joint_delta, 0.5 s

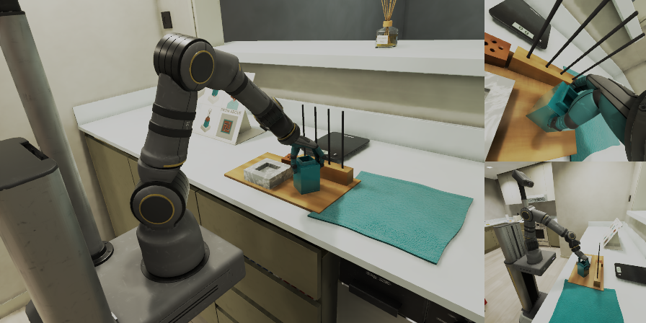R joints 41 14 46 120 -63 32 82, 499 -32 982, 1 0 -100, 86 -50 0, 53, tips 13 7 105, 18 72 105, 3 73 105. Torso joints 569. Base. Camera -208 -547 1416, 61 67 -42, 71 -70 -9

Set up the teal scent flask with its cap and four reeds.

R558424569487682491299484t502529495i499481498m500489498
